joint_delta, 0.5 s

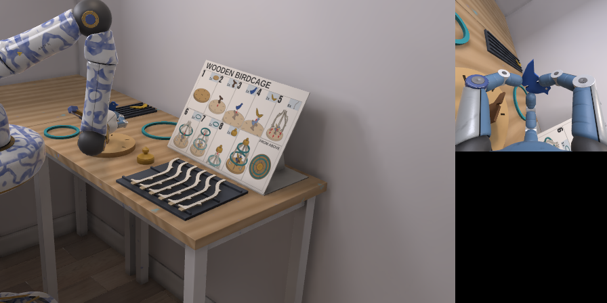R joints 28 54 -6 134 -85 -98 48, 447 35 916, 61 79 3, 64 -52 56, 30, tips 0 -24 132, 20 11 133, -20 11 132. Torso joints 505. Base. Camera -319 -1447 1478, 60 70 -38, 78 -63 6

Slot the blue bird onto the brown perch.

R521544485482484502490485t500506497i490495494m509496495 B500500500
